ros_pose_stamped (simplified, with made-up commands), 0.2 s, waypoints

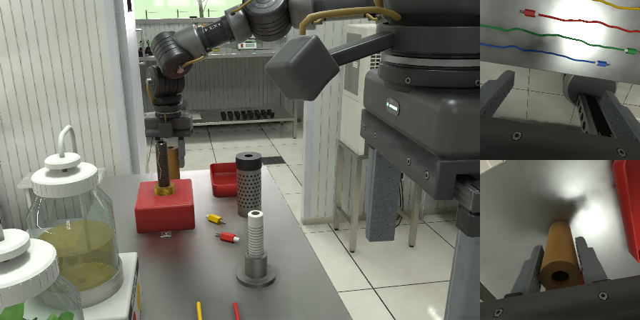R 668 -425 948, 0 0 -100, -99 11 0, 39. L 434 414 1160, 0 0 -100, 0 -100 0, 110. Base. Camera 559 657 1323, -6 -94 -33, -100 7 -2
right_pose: {position: {x: 0.6675, y: -0.4255, z: 0.9484}, orientation: {x: -0.667, y: 0.745, z: 0.001, w: 0.000}}
right_gripper: {position: 0.0394}
left_pose: {position: {x: 0.4341, y: 0.4139, z: 1.1599}, orientation: {x: 1.000, y: 0.000, z: 0.000, w: 0.000}}
left_gripper: {position: 0.1100}
base: {forward: 0.0000, left: 0.0000, turn_left: 0.000}

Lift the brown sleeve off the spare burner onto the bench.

right_pose: {position: {x: 0.6678, y: -0.4254, z: 0.9475}, orientation: {x: -0.667, y: 0.745, z: 0.000, w: -0.002}}
right_gripper: {position: 0.0536}
left_pose: {position: {x: 0.4347, y: 0.4137, z: 1.1600}, orientation: {x: 1.000, y: 0.000, z: 0.000, w: 0.000}}
base: {forward: 0.0001, left: 0.0000, turn_left: 0.000}
